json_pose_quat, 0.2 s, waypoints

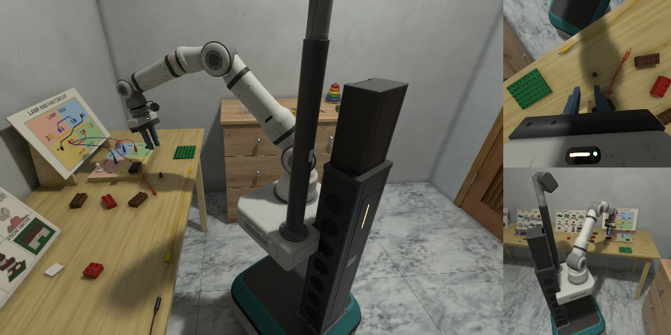R 513 349 133, -21 -13 -97, -52 85 0, 26. Base. Camera -446 601 567, 68 -53 -51, -61 -79 0
{"arm": {"position": [0.513, 0.349, 0.133], "rotation": [0.120, 0.269, -0.955, 0.033], "gripper": 0.026}, "base": [0.000, 0.000, 0.000]}

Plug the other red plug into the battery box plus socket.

{"arm": {"position": [0.478, 0.366, 0.126], "rotation": [0.225, 0.177, -0.958, 0.036]}, "base": [-0.001, 0.000, 0.000]}
